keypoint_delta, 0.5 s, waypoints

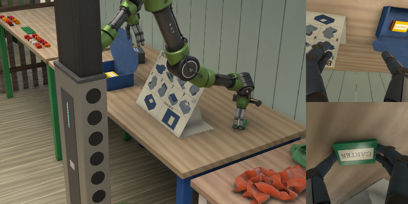R 407 978 1905, -5 100 1, -31 0 -95, 80, tips 0 -51 145, 12 47 146, -12 46 146. L -90 683 2226, 11 99 6, -49 0 87, 110, tips 0 64 145, 12 -63 146, -12 -62 147. Base. Camera 995, 0 42 91, 100 0 0

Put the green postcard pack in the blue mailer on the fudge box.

R494446476496500486505500514t500512500i500491500m500488500 L500501501515499473485499526t500483500i500516500m500516500 B500500500
